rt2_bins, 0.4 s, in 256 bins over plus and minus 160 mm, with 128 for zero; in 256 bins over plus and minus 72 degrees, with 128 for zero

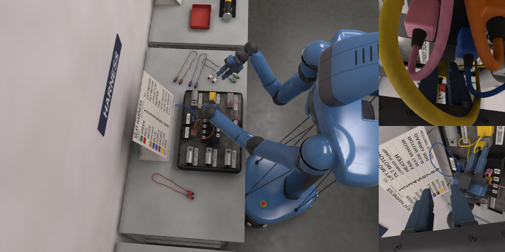R 479 -330 351, 63 38 -68, -76 8 -65, 28. L 519 -259 133, 3 -64 -77, 100 4 0, 17. Base. Camera 441 694 1986, 10 -39 -91, -99 -14 -4

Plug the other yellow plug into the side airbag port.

0 128 128 128 128 128 128 178 128 128 132 128 128 128 169 128 128 128
